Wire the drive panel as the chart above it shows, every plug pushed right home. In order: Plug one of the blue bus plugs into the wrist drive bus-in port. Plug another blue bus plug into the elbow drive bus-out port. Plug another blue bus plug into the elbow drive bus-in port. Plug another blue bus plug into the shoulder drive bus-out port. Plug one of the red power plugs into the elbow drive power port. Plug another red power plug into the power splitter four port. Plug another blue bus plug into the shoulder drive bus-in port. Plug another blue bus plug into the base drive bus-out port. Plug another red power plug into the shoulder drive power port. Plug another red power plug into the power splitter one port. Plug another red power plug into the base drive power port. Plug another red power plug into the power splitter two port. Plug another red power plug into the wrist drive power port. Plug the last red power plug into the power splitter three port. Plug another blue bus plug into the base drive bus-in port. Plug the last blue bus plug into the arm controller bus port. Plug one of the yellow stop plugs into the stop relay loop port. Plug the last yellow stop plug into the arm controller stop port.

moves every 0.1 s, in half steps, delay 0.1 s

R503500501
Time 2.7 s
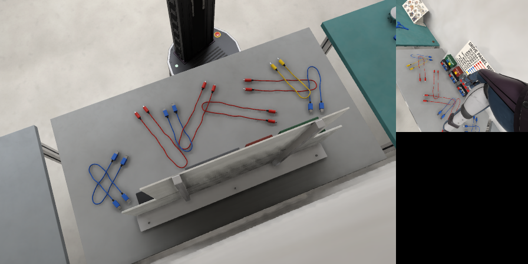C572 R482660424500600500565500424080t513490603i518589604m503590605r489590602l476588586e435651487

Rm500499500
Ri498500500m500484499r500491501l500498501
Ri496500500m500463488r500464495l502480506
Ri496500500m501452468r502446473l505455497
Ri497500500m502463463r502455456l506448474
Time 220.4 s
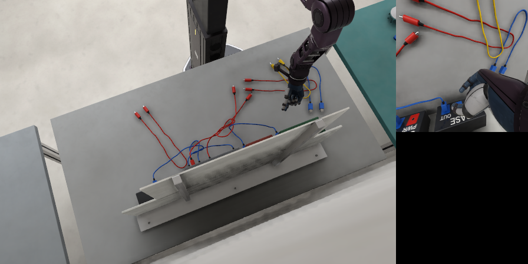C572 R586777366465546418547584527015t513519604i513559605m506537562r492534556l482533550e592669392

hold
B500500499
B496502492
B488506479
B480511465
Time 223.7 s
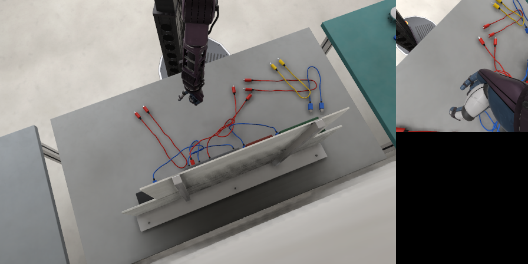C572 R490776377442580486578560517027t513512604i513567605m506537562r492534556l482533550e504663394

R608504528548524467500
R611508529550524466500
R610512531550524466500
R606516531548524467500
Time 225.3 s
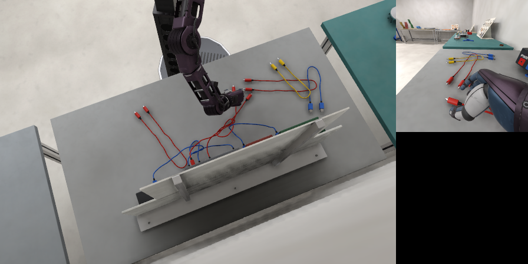C572 R537789391497578563600500505027t513512604i513567605m506537562r492534556l482533550e490709398

R506520520500498500500
R507528523500496500500
R508530521500494500500t500504500i500496500
R505530515t500503500i500496500
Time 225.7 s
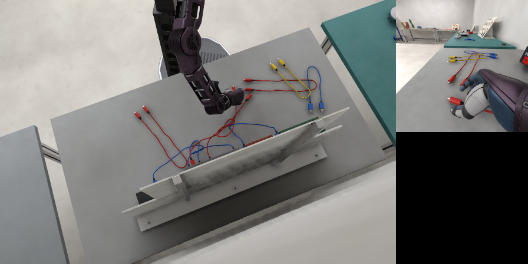C572 R538793395496577563600500507020t513517604i513562605m506537562r492534556l482533550e491713400

R503528510i500496500
R501520506t500503500i500496500
R500512504i500496500
Rt500503500i500496500
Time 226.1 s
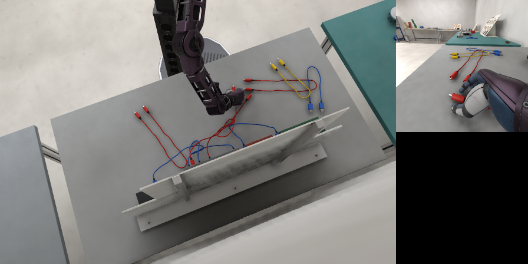C572 R539798396495577563600500508014t513520604i513557605m506537562r492534556l482533550e493718402

Rt499503500i500496500
Rt499503500i500495500
Rt499503500i500495500
Rt499504500i500495500
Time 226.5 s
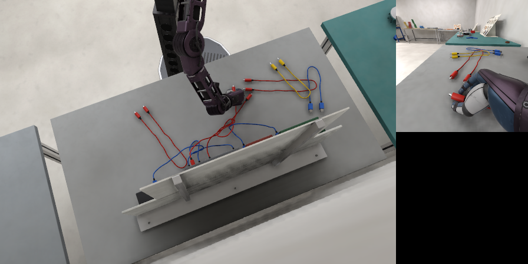C572 R539798396495577563600500508010t514523604i513554606m506537562r492534556l482533550e493718402

Ri500494500
Rt499501500i500494500
Rt499498500i500493500
Rt499501500i500496499
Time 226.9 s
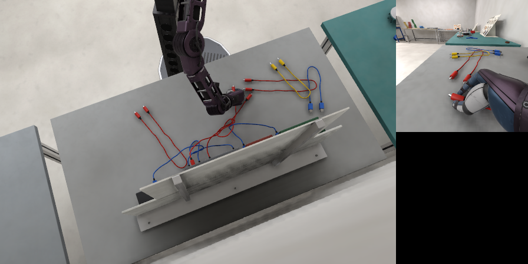C572 R539798396495577563600500508005t513525604i513550606m506537562r492534556l482533550e493718402

R499502503498500501500t501511497i502489495m500500499r500500499l500500499
Rt502520493i504482491m500500497r500500497l500500498
Rt502526490i505478488
Rt502524490m500500497l501500498
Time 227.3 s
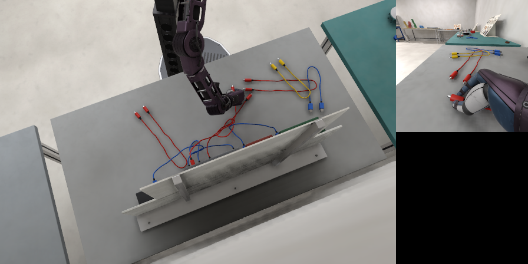C572 R539798396495578563600500508004t514525604i513546606m506537561r492534555l482533549e493718402

Rm500500497r500500498l501500498
R501486502t502525490i505476488r500500498
R504460503t502526489i505476487m500500497r500500498l500500498
R519440502500512500500t501522491i504478489r500500498l500500498
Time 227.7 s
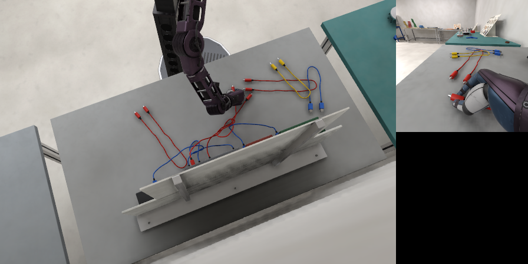C572 R539797396495578563600500508002t513527604i513547605m506537557r492534552l483533546e492714401

R539432502499534498500t501514496i503485494m500500498r500500498
R561440505499552498500t501513496i502487495m500500498r500500498l500501498
R573452507502560499500m500500498r500501498
R580466507502564499500t503516495i501484493m500500498
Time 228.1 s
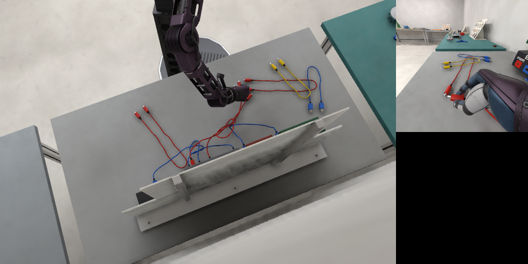C572 R546786396507578562599499489003t512526604i516547606m506537555r492533550l482533545e488702396

R577478506502562499500t503519494i503482492m500501498l500501499
R571484507500560500500t504521492i504479490r500501499
R562488507500560500500t504523490i503477488
R547492505500558500500t504525489i504475486l500501499
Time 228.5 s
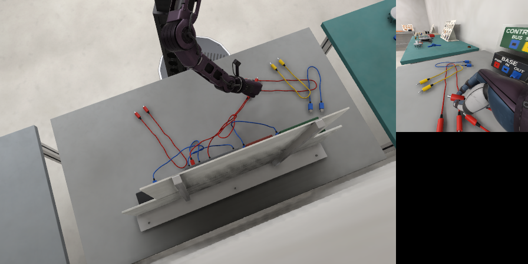C572 R564781397534578553584500445003t513527604i514547606m506538553r492535548l482534543e483701398

R536494504500554500500r499501499
R525496505499546498500i505475487
R514498506499538498500t504525489
R506500504499526498500t504522491i504478489
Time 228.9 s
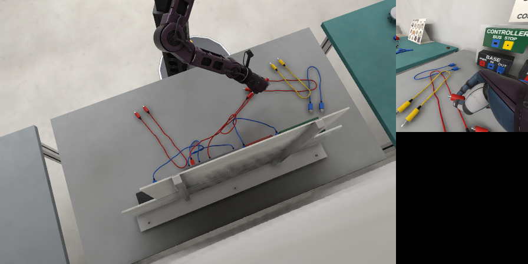C572 R570780396549578540563500422002t513527604i514547605m506538552r491536547l482535542e477712404

Rt503514495i503485494
Rt503511497i502488496r500501500
Ri501488495
Ri498487495
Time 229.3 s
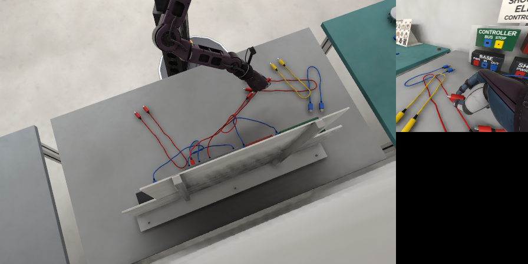C572 R571780396554577534554500416003t513527604i516548606m506538552r491536547l482535542e474719409

hold
hold
R502500504
hold
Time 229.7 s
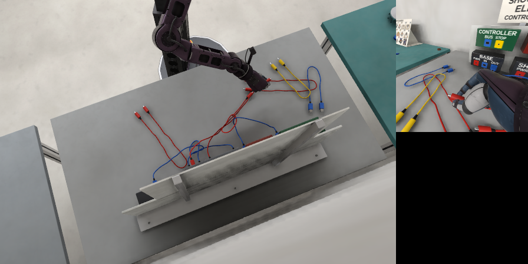C572 R571780397554577534554500416004t514526604i513547606m506538552r491536547l482535542e474719409

hold
hold
B501500497
B505502489
B511504476
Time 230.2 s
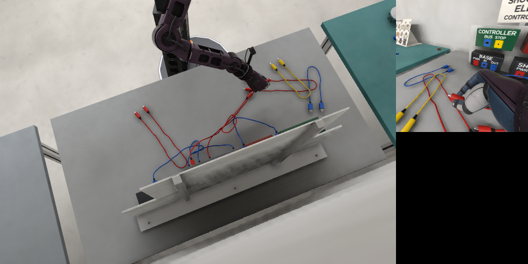C572 R570780396554577533553500415004t514526604i513547606m506538552r491536547l482535542e474719410

B518505463
Rt500513496i502488496 B523506453
B528508443
B531508436
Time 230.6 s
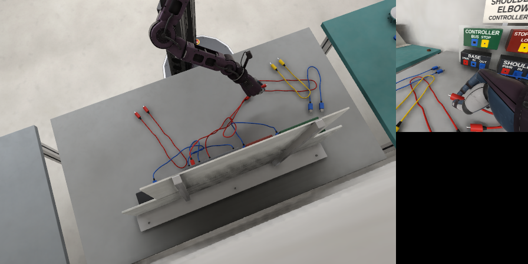C572 R565780389557577527543500410004t514526604i513547606m506538552r491536547l482535542e471719413

B534509429
B535509425
B536509423
B536509424
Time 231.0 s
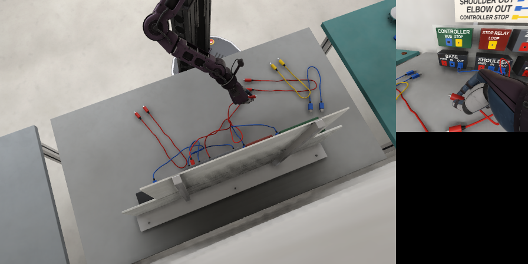C572 R550780376562577512519500402003t514526604i513548606m506538552r491536547l482535542e464719423

B535509426
B533509430
B530508438
B526507447
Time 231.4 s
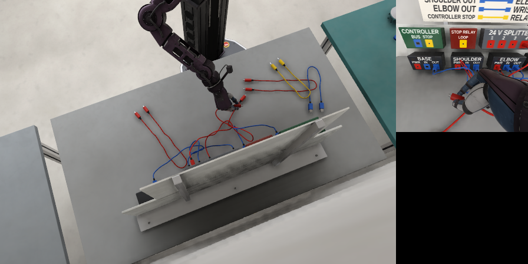C572 R537780369563577500500500400003t514526604i513548606m506538552r491536547l482535542e462719430

R501500502 B520506457
B515504467
B509502480
hold
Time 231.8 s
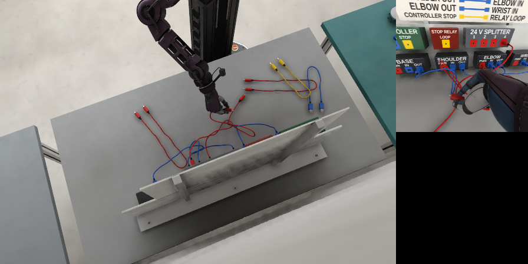C572 R527780366563577492488500401003t514527604i513548606m506538552r491536547l482535542e460719437

hold
B500500500
hold
hold
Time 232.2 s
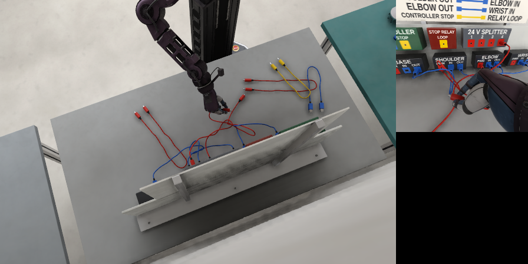C572 R527780366563577492488500401003t514527604i513548606m506538552r491536547l482535542e460719437

hold
hold
R503498501500514500500
R506498499500528500500
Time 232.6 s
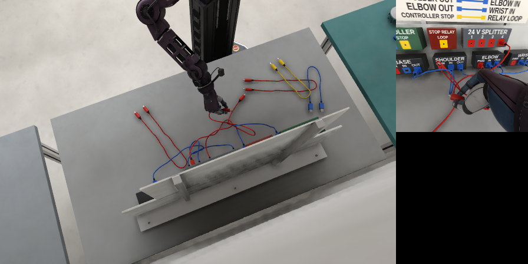C572 R527780366563577492487500401003t514527604i513548606m506538552r491536547l482535542e460719437

R517498494500542500500t500511496i502488495
R529498485500550500500
R544498471500556500500t500512496i502487495e593602524
R554498461500560500500t501515495i503486494e620598502
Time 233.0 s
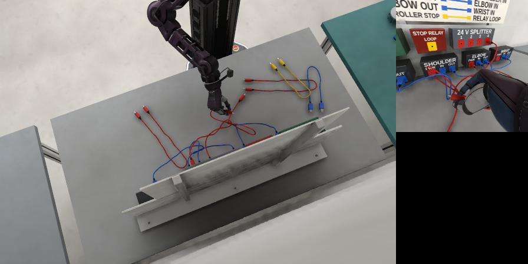C572 R531780362557577471454500411004t513526604i513547606m506538552r491536547l482535542e473738446

R568500448498566501500t501517494i503484493e650592482
R575504440500570500500t502519493i504481492
R579510435500568500500t503522492i503480490
R576518437501564502500t503524491i504478489e694526457
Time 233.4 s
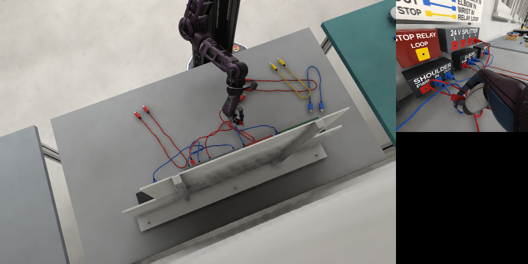C572 R544780350539577449420501440003t513527604i513547606m506538552r491536547l482535542e505753440

R562528446499552503500e663502459
R548534458499538503500e611484454
R527536466498522501500i504475488e557480458
R514532475
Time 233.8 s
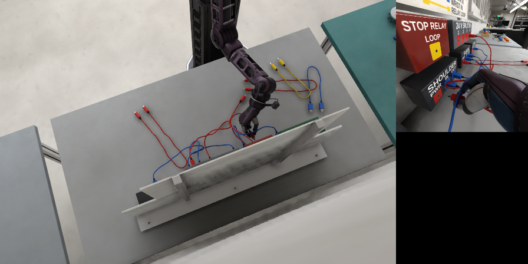C572 R553787340522577441406500465003t513527604i514547606m506538552r491536547l482535542e529752432

R504520487
hold
Rt502518494i503481492
R499500503t501512497i502486495
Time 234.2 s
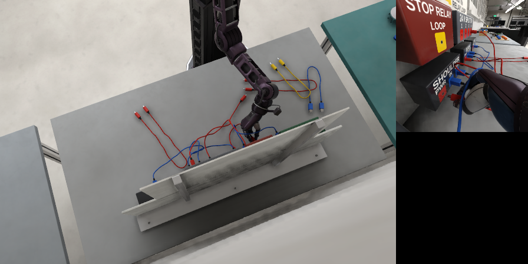C572 R554789338522577440406500465003t513527604i514547606m506538552r491536547l482535542e530751430

hold
hold
hold
hold
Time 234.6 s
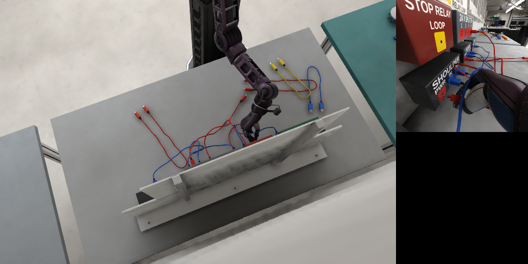C572 R554790338522577440406500465004t512526605i515546606m506538552r491536547l482535542e530751430

R502498504497508499500
R505498504497514499500
R505498502495518498500
R504496500495516498500
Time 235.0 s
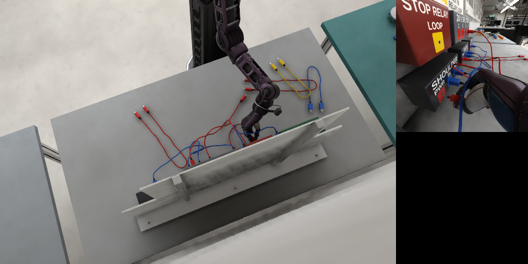C572 R554789338518576437404500472004t512526605i515546606m506538552r491536547l482535542e533750429

R504498495497510499500
R505498493
R504498491500502500500
R504498494
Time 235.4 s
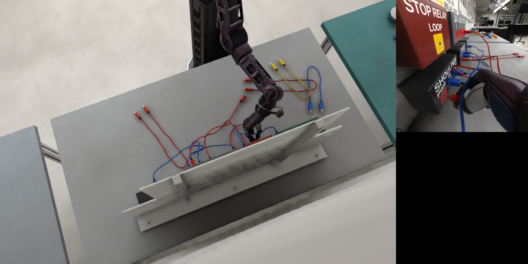C572 R555789336515575436403500477004t512526605i515546606m506538552r491536547l482535542e536749427

R504498494
R504498494
R504498494
R503498496
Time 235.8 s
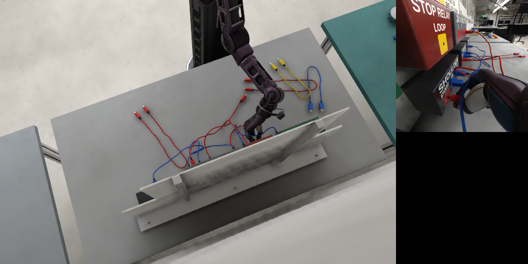C572 R555789335515575436403500477004t512526605i515546606m506538552r491536547l482535542e537748426

R504498495500506500500
R507498496500510500500
R507498496t503516495i501484493
R505500497500504500500t503518494i501481492
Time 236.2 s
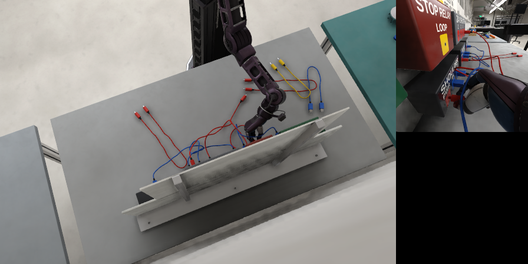C572 R555789334512575435402500482003t511526605i515547606m506538552r491536547l482535542e539746424

Rt503520493i502479491
R504498498t504522491i503477489
Rt505524490i503474487
R504498500500502500500t506529487i506469483
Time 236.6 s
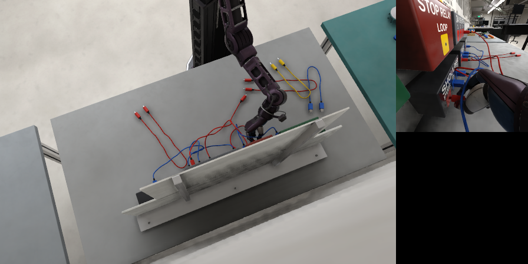C572 R555789334512575435402500483002t510527604i513547606m506538552r491536547l482535542e540746424

R504496500500506500500t506530486
R508496498501514497500i507468482
R509496495501520493500t507530486
R512496492503520489500
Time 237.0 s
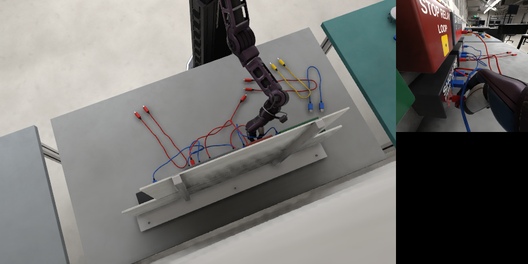C572 R556789333508575435400502491001t508528604i513547606m506538552r491536547l482535542e543743422

R512496489504520487500
R512498487504518487500
R512498485503518487500
R513498482503514489500
